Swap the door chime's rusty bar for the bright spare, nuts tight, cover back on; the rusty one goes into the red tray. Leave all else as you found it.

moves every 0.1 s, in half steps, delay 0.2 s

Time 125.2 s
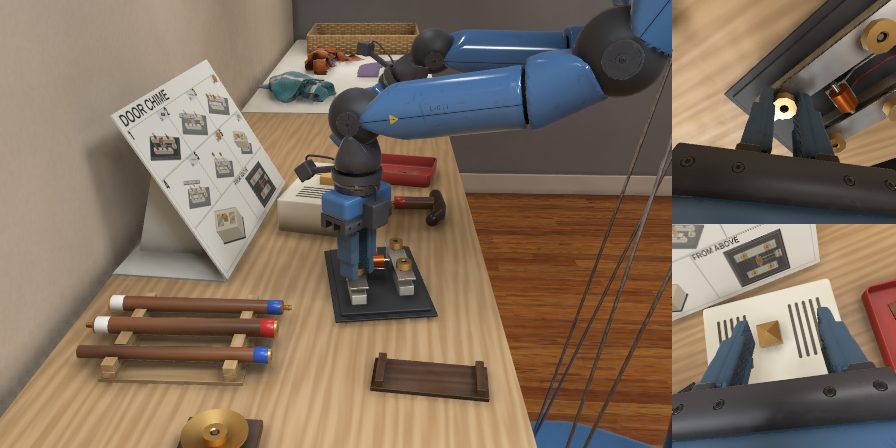C525 R502591543434571525535500594062e620543523 L506616456500600500578500563022e578533429

L500500500500606500500
L503500501500608500500
L503500501500608500500
L503500501500608500500
L503500501500606500500
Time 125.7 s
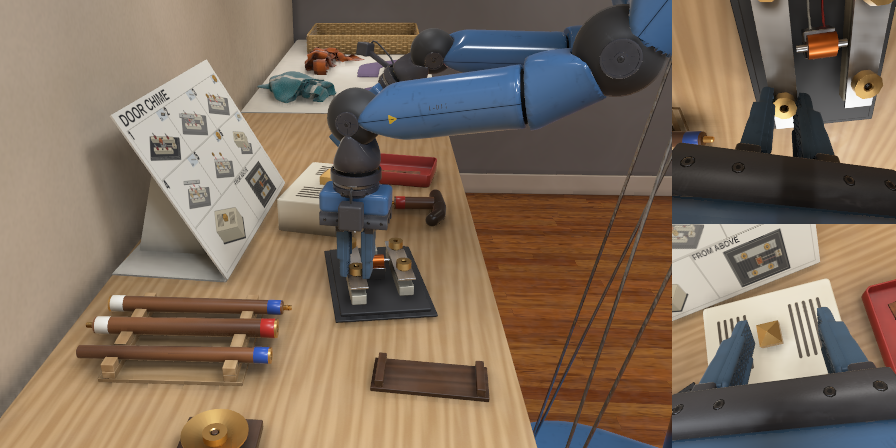C525 R502591543434571525535500594062e620543523 L506616456500600500595500468022e577533430

L503500501500606500500
L503500501500608500500
L502500499500608500500
L504500498500606500500
L504498498500606500500
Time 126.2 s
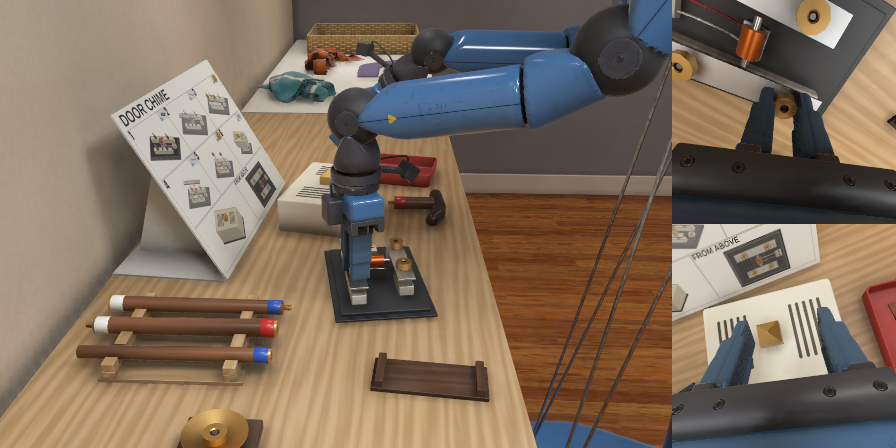C525 R502591543434571525535500594062e620543523 L506616456500600500531500405022e577533430

L504498498499608498500
L502500499499608498500
L502500499500606500500
L502500499500606500500
L501500497500606500500
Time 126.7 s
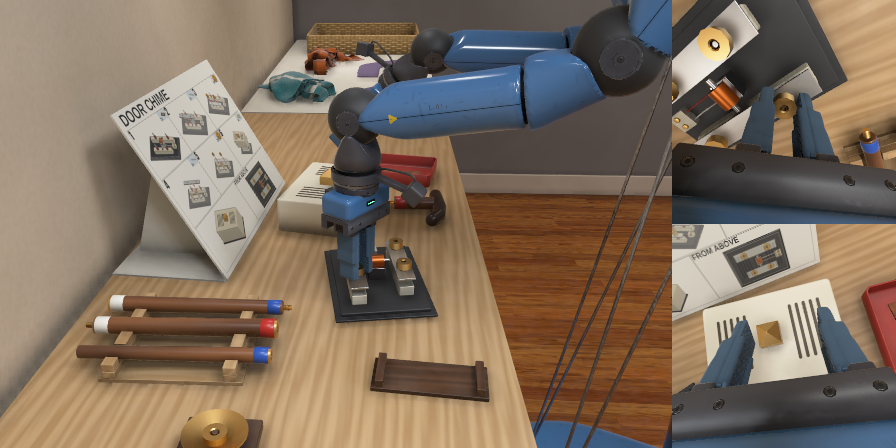C525 R502591543434571525535500594062e620543523 L506617456500600500428500431022e578533430

L501500497500608500500
L501500497500608500500
L501500497500606500500
L501500497500606500500
L501500497500606500500
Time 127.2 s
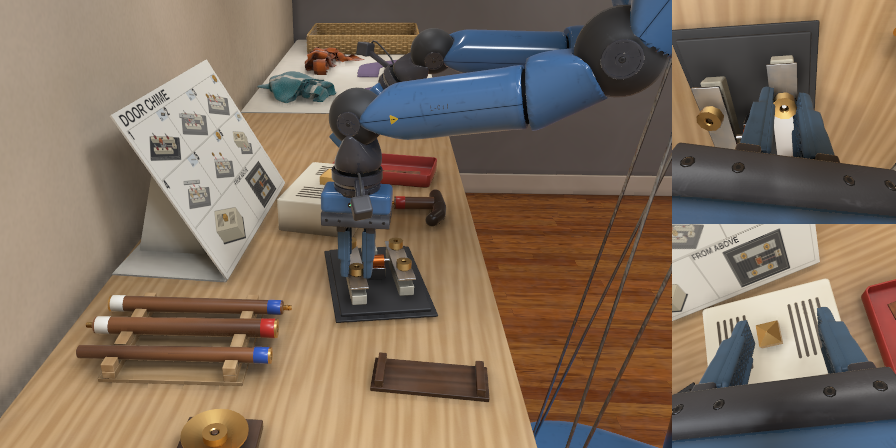C525 R502591543434571525535500594062e621543523 L506617456500600500403500525022e578533429

L499500498500608500500
L499500498500608500500
L499500498500606500500
L499500498500600500510
L499498498500562500506
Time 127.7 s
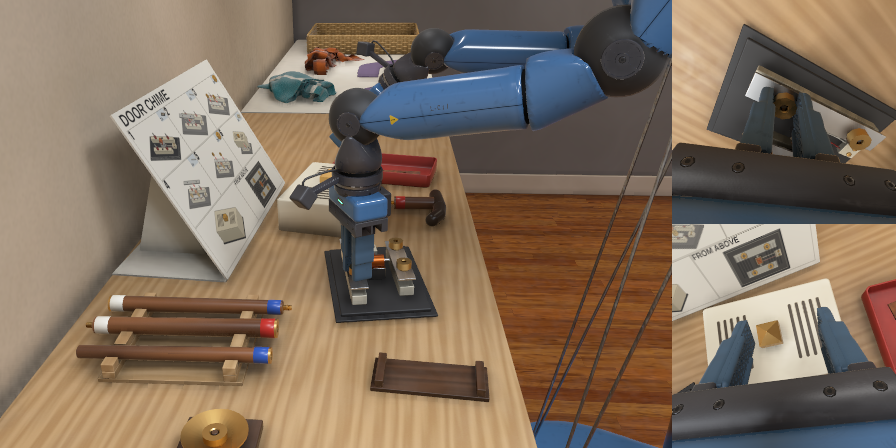C525 R502591543434570525535500594062e620543523 L506617456500600500471500596022e578533429

L500498500500522500500
L500500500
hold
hold
L500498500500492500500
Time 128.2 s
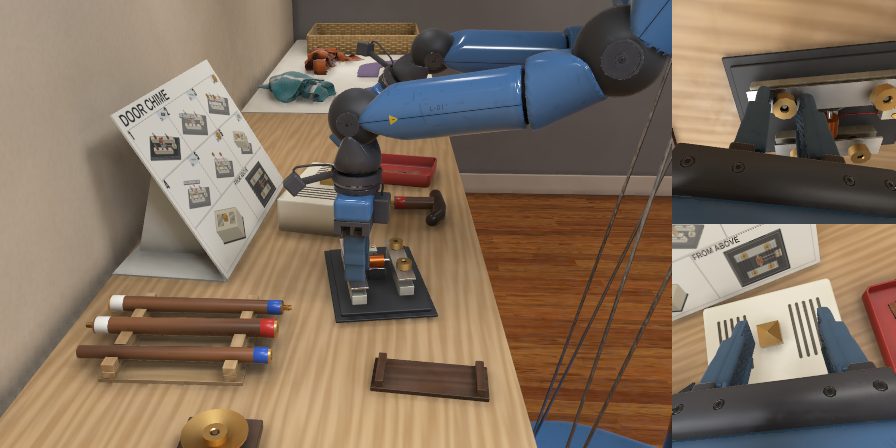C525 R502591543434571525535500594062e620543523 L506617456500600500519500598028e578533429

L500498500500454500500
L500500500500414500500
L500500500500398500500
L500500500498396501500
L500500500498394501500
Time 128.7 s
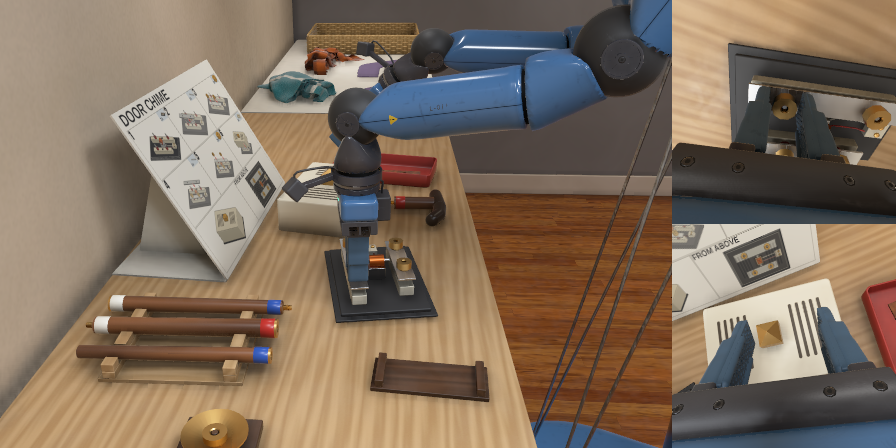C525 R502591543434571525535500594062e620543523 L506617456500600500485500599028e578533429

L501500502500394500500
L500498500500394500500
L502498499500394500500
L500500500500394500500
L500500500500394500500
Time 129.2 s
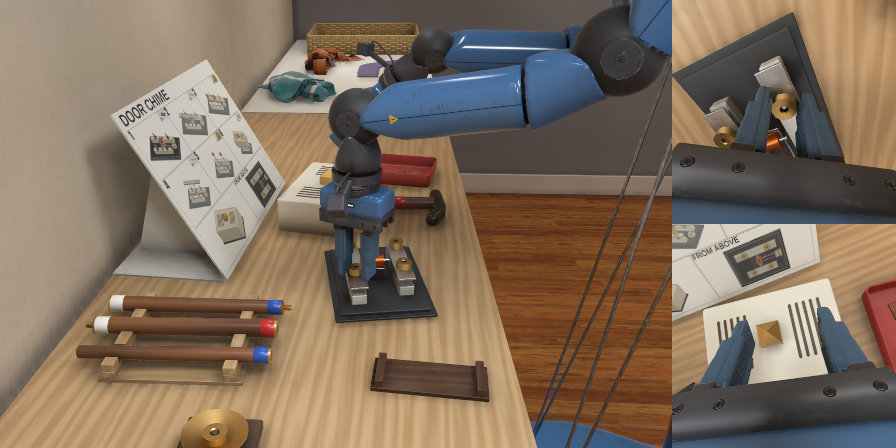C525 R502591543434571525535500594062e620543523 L506617456500600500408500540028e578533430

L500498500500394500500
L502500499500394500500
L500500500500394500500
L500500500500394500500
L500500500500394500500
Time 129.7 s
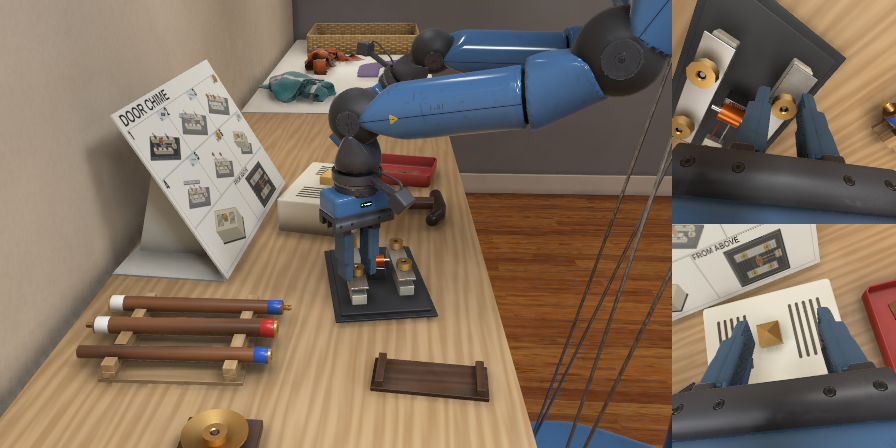C525 R502591543434571525535500594062e620543523 L506617456500600500417500444028e578533430

L502500499500394500500
L500498500500394500500
L500498500500394500500
L500500500500394500500
L500500500500394500500
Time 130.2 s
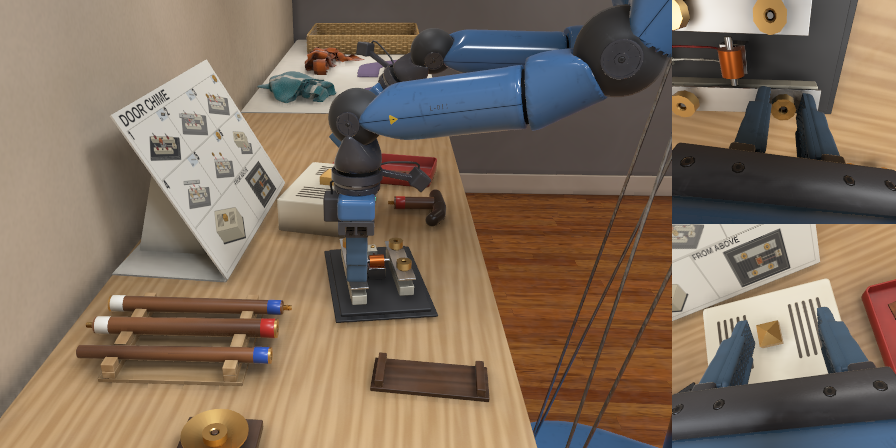C525 R502591543434571525535500594062e620543523 L506617456500600500504500400028e578533430

L500500500500394500500
L500500500500394500500
L500500500500394500500
L500498500500396500500
L502498499500396500500
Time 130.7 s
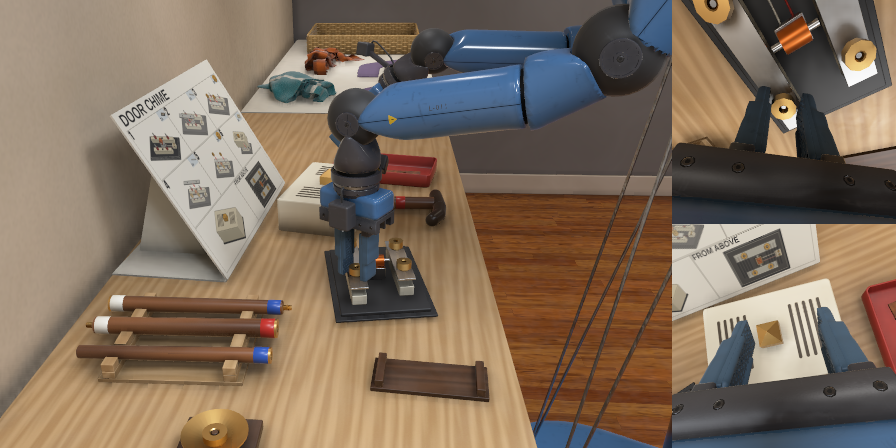C525 R502591543434571525535500594062e620543523 L506617456500600500587500450028e577533430

L502500499500394500500
L500500500500394500500
L500500500498402501500
L501500502498438501500
L501500502500478500500
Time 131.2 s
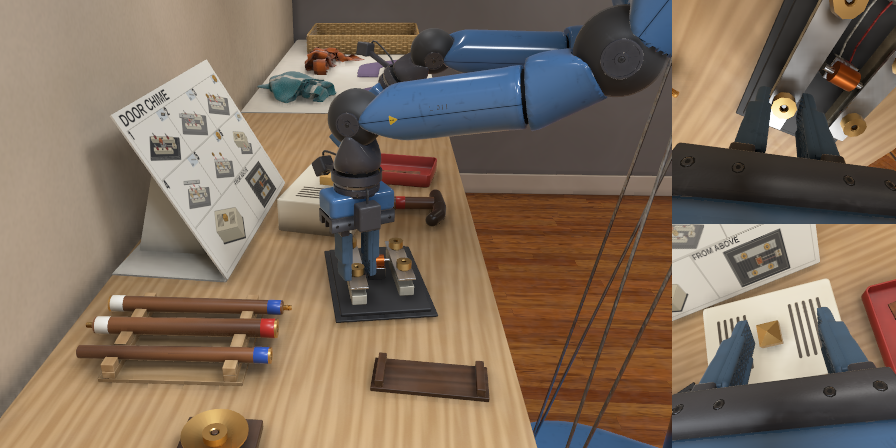C525 R502591543434571525535500594062e620543523 L506617456500600500589499547028e577533429

hold
L499498498500500500472
hold
hold
hold
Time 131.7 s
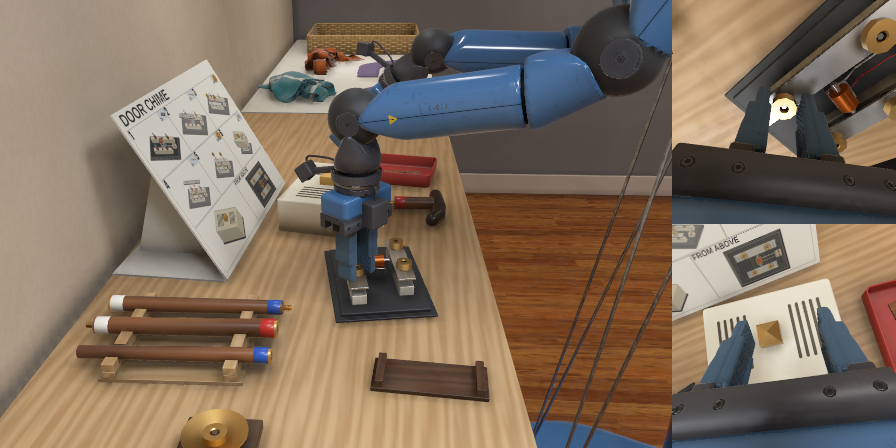C525 R502591543434571525535500594062e620543523 L506616456500600500572500569028e577533430

L500500500
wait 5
L500502500
hold
hold
L500502500500546500500
L500502500500590500500
L500502500500606500500
L501502502500606500500
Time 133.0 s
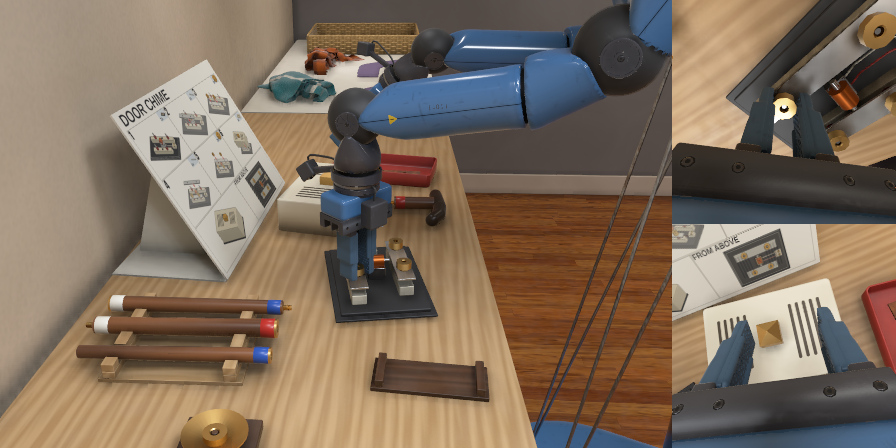C525 R502591543434570525535500594062e620543523 L506616456500600500581500559022e577533430

L501502502500608500500
L501502502502608499500
L503502501502606499500
L503502501500606500500
L503502501500608500500
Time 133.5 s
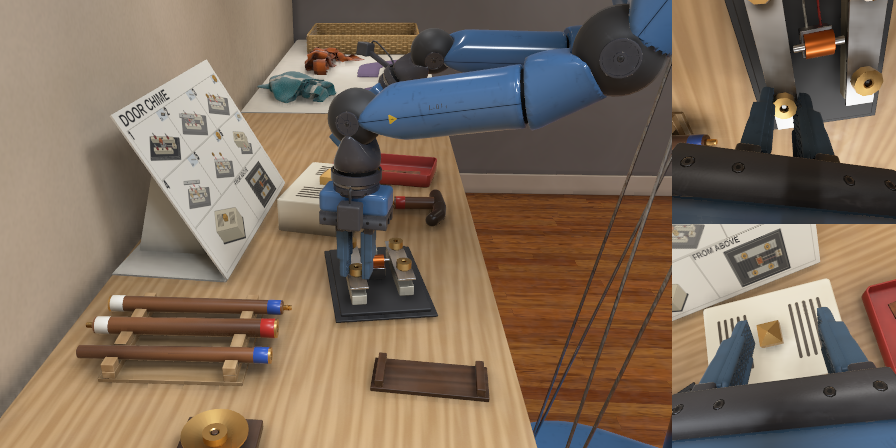C525 R502591542434570525535500594062e620543523 L506617456500600500593500463022e577533430

L503502501500608500500
L503502501500606500500
L503502501500606500500
L502502499499608498500
L502502499499608498500
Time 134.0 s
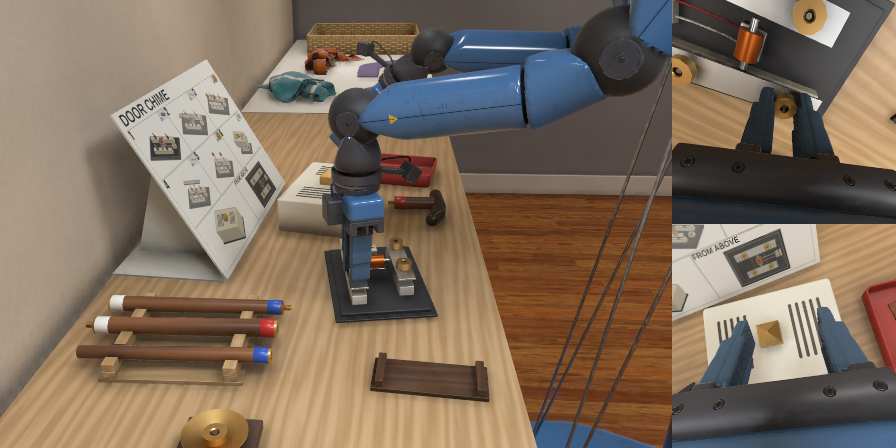C525 R502591543434571525535500594062e620543523 L506617456500600500518500402022e578533430

L502502499500606500500
L502502499500606500500
L502502499499606498500
L502502499499606498500
L502502499500606500500
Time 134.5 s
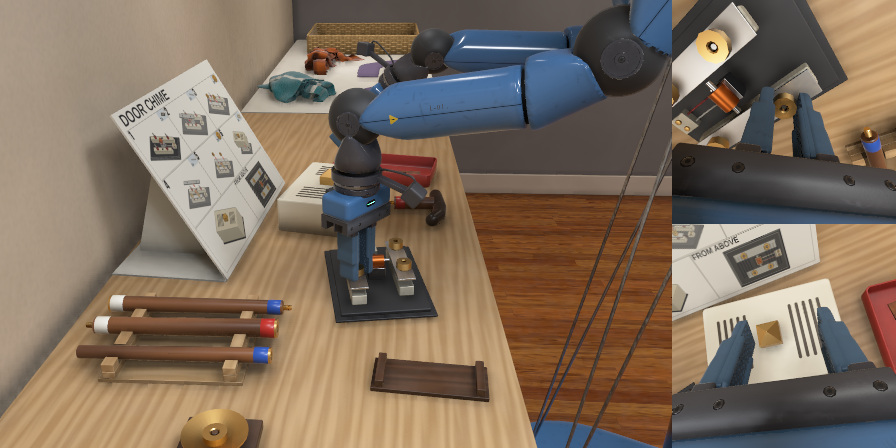C525 R502591543434571525535500594062e620543523 L506617456500600500426500432022e578533430

L502502499500606500500
L502502499500606500500
L502502499500606500500
L502502499500606500500
L502502499500606500500
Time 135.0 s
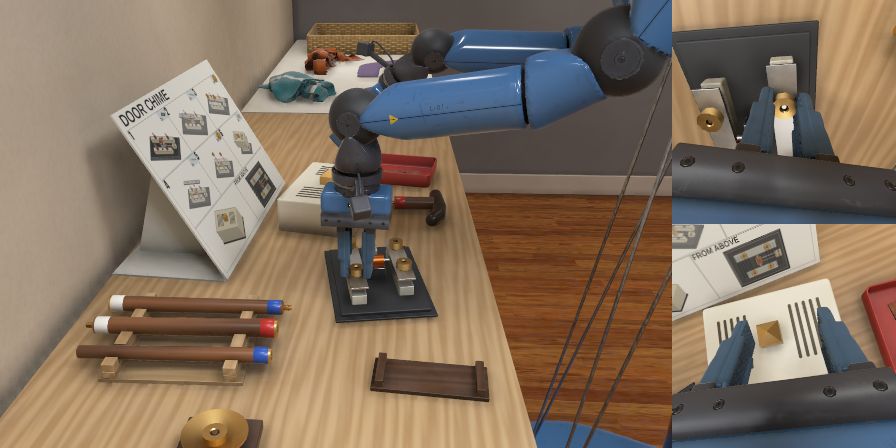C525 R502591543434571525535500594062e620543523 L506617456500600500404500526022e578533430

L500502500500606500500
L500502500500606500500
L500502500500606500500
L500502500500598500510
L500502500500562500506
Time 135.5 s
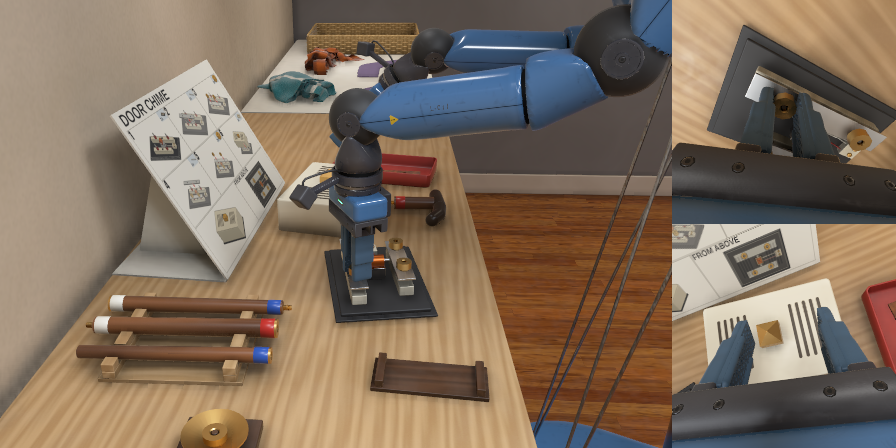C525 R502591543434570525535500594062e620543523 L506617456500600500471500596022e578533430

hold
hold
hold
hold
L500498500500492500500
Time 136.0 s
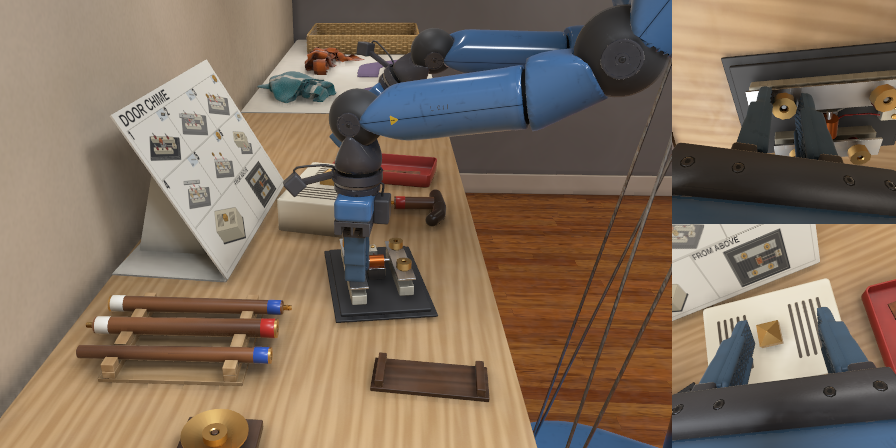C525 R502591543434570525535500594062e620543523 L506617456500600500518500598028e578533429

L500498500500456500500
L500500500500418500500
L500500500500402500500
L500498500500398500500
L500498500500396500500
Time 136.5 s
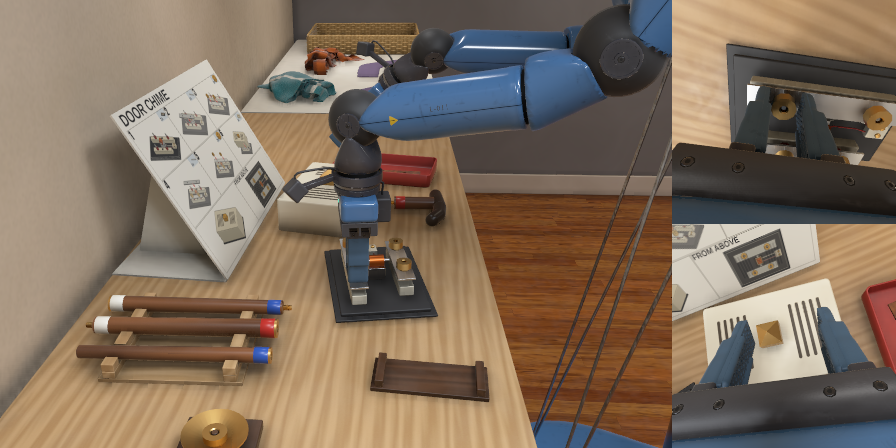C525 R502591543434570525535500594062e620543523 L506617456500600500486500599028e577533430

L502500499500396500500
L502500499500396500500
L500500500500398500500
L500500500500398500500
L500500500500396500500
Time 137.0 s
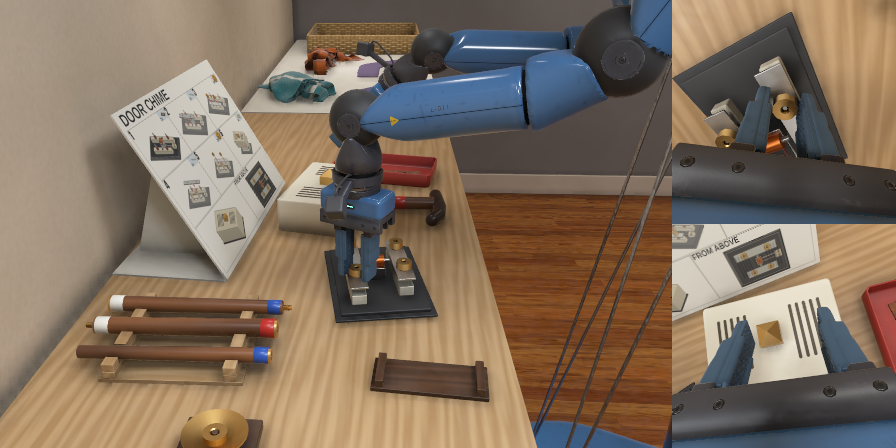C525 R502591543434571525535500594062e620543523 L506617456500600500410500543028e578533429

L500500500499396498500
L500498500499398498500
L500498500500398500500
L500500500500398500500
L502500499500398500500
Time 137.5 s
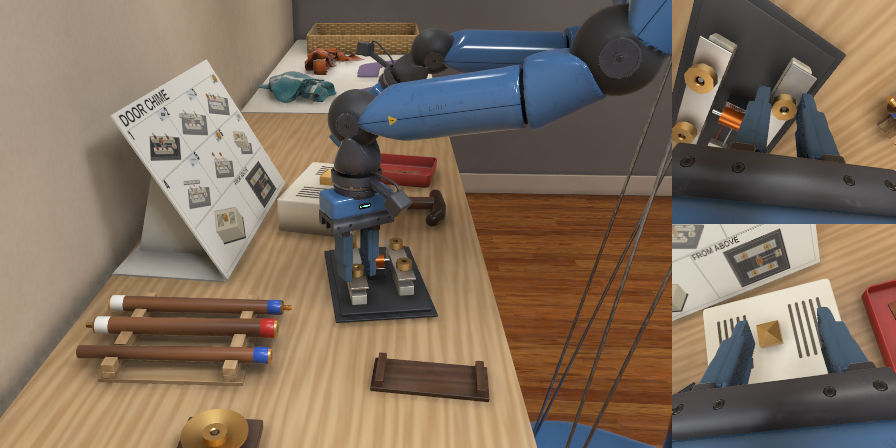C525 R502591543434571525535500594062e620543523 L506617456500600500414500449028e577533430

L500500500500404500500
L500500500500440500500
hold
hold
L502500499500500500472
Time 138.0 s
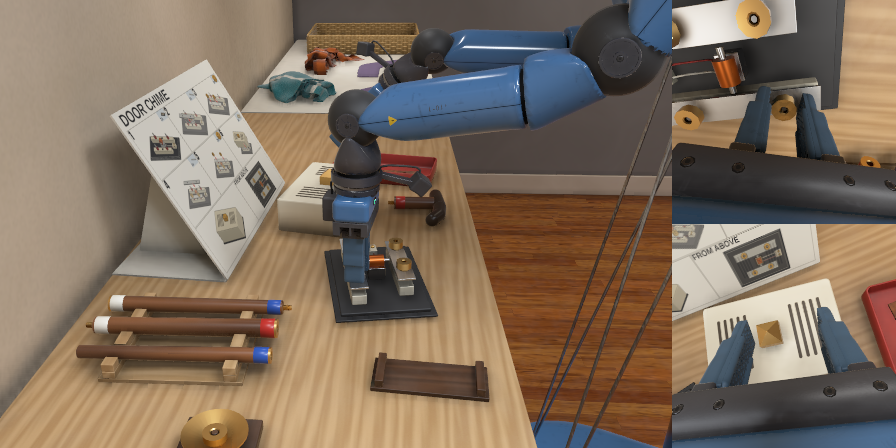C525 R502591543434571525535500594062e620543523 L506617456500600500480500402028e577533430

hold
hold
hold
hold
hold
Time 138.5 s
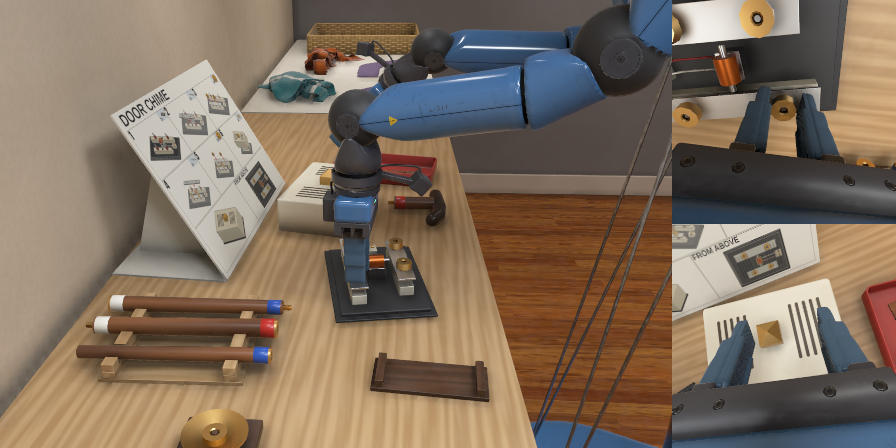C525 R502591543434571525535500594062e620543523 L506617456500600500482500402024e577533430

L500500500500508500500
L500500500500542500500
L500500500500580500500
L500500500500596500500
L500500500500600500500
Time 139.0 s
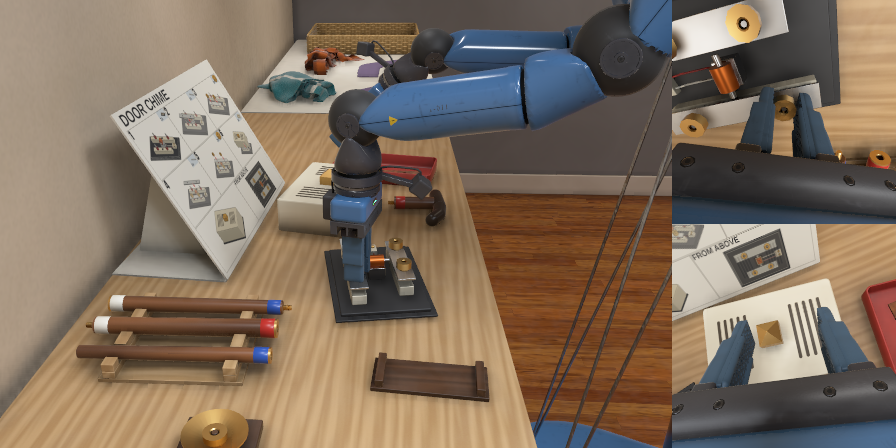C525 R502591543434570525535500594062e620543523 L506617456500600500461500408022e577533430

L500500500500600500500
L501500502500600500500
L501500502500600500500
L501500502500600500500
L501500502500600500500
